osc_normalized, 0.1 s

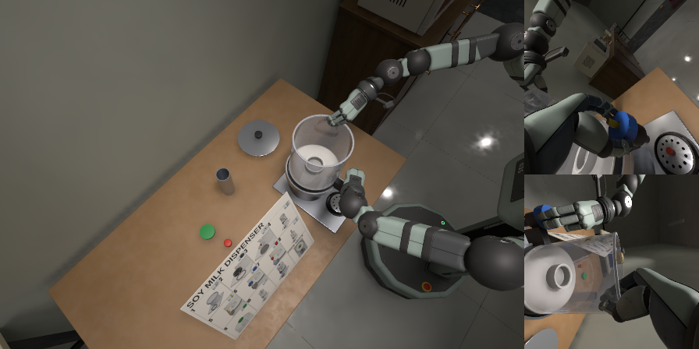R 667 65 324, 52 21 -83, 4 96 27, 0, tips 12 31 104, 18 39 104, 4 42 103, -11 47 102. L 531 176 210, 3 -20 -98, -12 97 -20, 43, tips 13 -8 104, 20 -64 105, 6 -63 105, -8 -36 46. Base. Camera 621 590 1030, 21 -35 -91, -89 -46 -3

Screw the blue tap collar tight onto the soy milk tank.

[0.000, 0.000, 0.000, 0.000, 0.000, 0.000, 1.00, 0.000, 0.000, 0.000, 0.000, 0.000, 0.000, 0.000, 0.000, 0.000, 0.000, 0.000, 0.000, 0.000, 0.000, 0.000, 0.001, 0.001, 0.047, -0.05, 0.000, 0.000, 0.000, 0.000, 0.000, 0.000, 0.000, 0.000, 0.000, 0.000, 0.000, 0.000, 0.000, 0.000, 0.000]
